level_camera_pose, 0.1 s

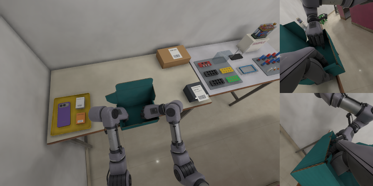R 73 793 276, -31 90 31, -92 -20 -34, 7, tips 15 32 124, 22 64 126, 5 44 74, -11 40 66, -27 38 59. L -70 777 225, -5 100 -3, -90 -6 -43, 17, tips 17 -29 126, 21 -58 124, 5 -62 126, -12 -64 122, -27 -38 60. Base. Camera 1634, 5 88 48, 100 -5 0
R518698319469590531408480466007t500500500i500500500m500500500r500500500l500500500 L482694306495600497410494457017t500500500i500500500m500500500r500500500l500500500 B500500500

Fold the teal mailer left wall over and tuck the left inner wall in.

R519702318469590529408479467026t509481503i500501500 L481695305494600497411493456000t503479494i499511495m500512494r501513495l500500499
